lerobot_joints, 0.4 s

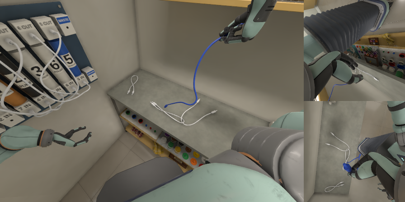R joints 119 105 -68 121 -108 132 2, 322 -337 1394, 82 -2 -57, -57 5 -82, 0, tips 13 34 105, 14 45 106, 6 38 52. L joints 25 74 -40 114 -73 60 -8, 380 196 1024, 59 -71 -39, 79 42 44, 25, tips 13 -20 105, 18 -58 105, 4 -59 105. Torso joints 364. Base. Head -20 48. Camera 79 -27 1492, 61 -23 -76, -34 -94 1
{"right_j1.pos": 119.2, "right_j2.pos": 104.9, "right_j3.pos": -68.3, "right_j4.pos": 120.7, "right_j5.pos": -107.8, "right_j6.pos": 132.0, "right_j7.pos": 2.4, "right_grip.pos": 0, "right_thumb_x.pos": 13.2, "right_thumb_y.pos": 33.8, "right_thumb_z.pos": 104.9, "right_index_x.pos": 13.9, "right_index_y.pos": 45.3, "right_index_z.pos": 106.0, "right_middle_x.pos": 5.6, "right_middle_y.pos": 37.8, "right_middle_z.pos": 52.0, "left_j1.pos": 24.7, "left_j2.pos": 73.8, "left_j3.pos": -40.4, "left_j4.pos": 113.6, "left_j5.pos": -73.4, "left_j6.pos": 60.2, "left_j7.pos": -8.1, "left_grip.pos": 31, "left_thumb_x.pos": 12.6, "left_thumb_y.pos": -20.5, "left_thumb_z.pos": 104.6, "left_index_x.pos": 17.7, "left_index_y.pos": -58.1, "left_index_z.pos": 104.8, "left_middle_x.pos": 3.6, "left_middle_y.pos": -58.6, "left_middle_z.pos": 105.1, "t1.pos": 364.0, "forward.pos": 0.0, "left.pos": 0.0, "turn_left.pos": 0.0, "pan.pos": -20.0, "tilt.pos": 47.9}

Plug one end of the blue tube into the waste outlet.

{"right_j1.pos": 119.0, "right_j2.pos": 104.6, "right_j3.pos": -68.2, "right_j4.pos": 120.7, "right_j5.pos": -107.5, "right_j6.pos": 131.5, "right_j7.pos": 2.8, "right_grip.pos": 0, "right_thumb_x.pos": 14.2, "right_thumb_y.pos": 48.9, "right_thumb_z.pos": 99.0, "right_index_x.pos": 16.7, "right_index_y.pos": 28.8, "right_index_z.pos": 99.0, "right_middle_x.pos": 5.5, "right_middle_y.pos": 37.8, "right_middle_z.pos": 52.4, "left_j1.pos": 24.7, "left_j2.pos": 73.8, "left_j3.pos": -40.4, "left_j4.pos": 113.6, "left_j5.pos": -73.4, "left_j6.pos": 60.2, "left_j7.pos": -8.1, "left_grip.pos": 31, "left_thumb_x.pos": 12.4, "left_thumb_y.pos": -20.0, "left_thumb_z.pos": 103.9, "left_index_x.pos": 17.8, "left_index_y.pos": -58.4, "left_index_z.pos": 104.4, "left_middle_x.pos": 3.7, "left_middle_y.pos": -58.5, "left_middle_z.pos": 105.1, "t1.pos": 364.0, "forward.pos": 0.1, "left.pos": 0.1, "turn_left.pos": 0.0, "pan.pos": -20.0, "tilt.pos": 47.9}
